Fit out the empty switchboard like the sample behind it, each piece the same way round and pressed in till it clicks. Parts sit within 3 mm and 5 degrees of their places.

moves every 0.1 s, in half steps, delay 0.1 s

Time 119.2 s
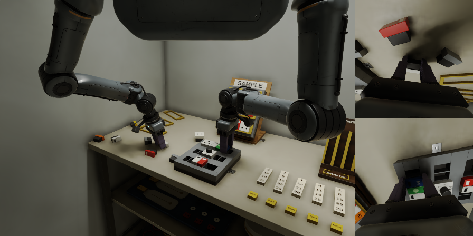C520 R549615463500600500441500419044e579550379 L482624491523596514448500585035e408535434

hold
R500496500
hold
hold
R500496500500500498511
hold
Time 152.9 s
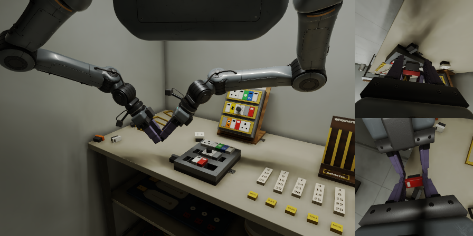C520 R487596462438578506510500599044e603534438 L482600463558581494510500599052e384514430

R530478499498542492500 L434462490501500516500
R542472499496564488500e522518447 L413476479503500528500
R554470496494584486500 L393492468503502542500
R558470494492596486500 L381502464504502550500
R560474492488602486500 L381504464506500552500
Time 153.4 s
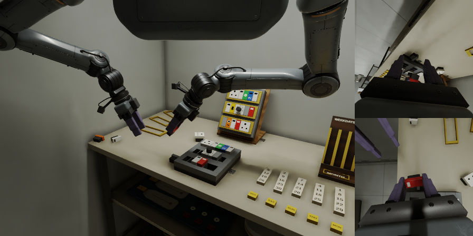C520 R496589462454583530555501584044e608537428 L461592459539592496511500599052e375498429

R560480488484602489500 L389504464506500550500
R560490486482602493500 L415502471503500538500
R559498484482602495500 L447502484501500524500
R559504482482602499500 L474502493500500512500
R557506478482602503500
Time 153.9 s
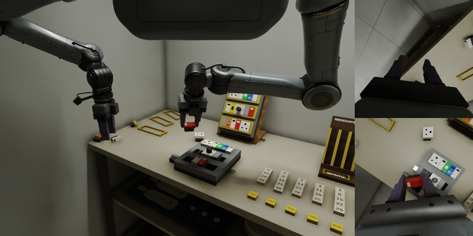C520 R513585458498592539600501502044e602543419 L436593451502600500511500599052e371490427

R553508476482602507500
R551510478484602509500e493512464
R549514478486602512500e503506462
R547520478488600514500e508504452
R545530478493600516500e512502444
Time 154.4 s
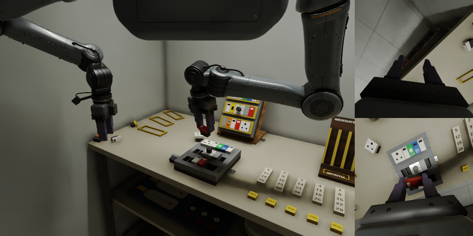C520 R528588452518598513556501417044e600546408 L435593451500600500511500599052e371490427

R543538480497600516500
R543542482501598518500
R539544485505594518500
R532548489504576512500
R524550493504554508500
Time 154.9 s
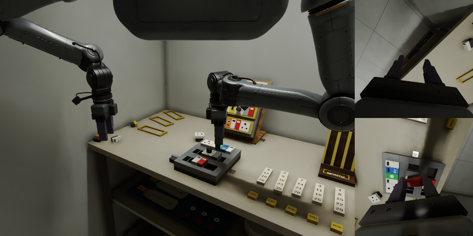C520 R540598446504600498465499406044e601546387 L435593451500600500511500599052e371490427

R512542498504530504500
R504530500
R500514502
R500502502500500500500
hold
